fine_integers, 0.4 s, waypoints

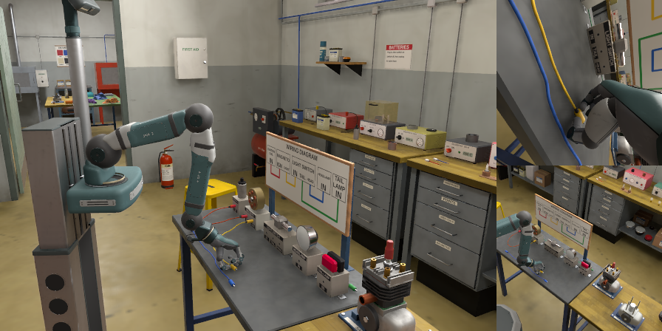R 490 -49 779, 24 -44 -86, 88 48 0, 6, tips 17 31 105, 18 61 106, 6 43 73. Base. Camera 479 -1338 1521, 5 96 -27, 100 -5 0
49012,-4926,77912,13537,22961,-3683,626,1738,3096,10488,1830,6132,10576,641,4311,7263,0,0,0

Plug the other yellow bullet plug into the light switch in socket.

49012,-4926,77912,13364,23025,-3631,446,1743,3317,10675,1761,6069,10799,638,4322,7420,-12,0,0
